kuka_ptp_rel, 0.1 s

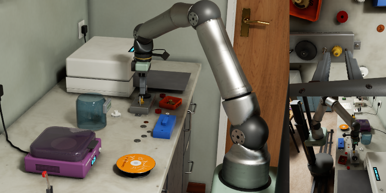R joints 36 27 -7 90 4 63 -49, 449 -361 91, 0 -1 -100, -8 100 -1, 26. Torso joints 369. Camera 77 1369 752, 19 -91 -36, -98 -21 1

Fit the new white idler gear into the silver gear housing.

PTP_REL {A1 -3.48, A2 1.09, A3 -1.99, A4 -1.24, A5 1.20, A6 0.43, A7 13.09}
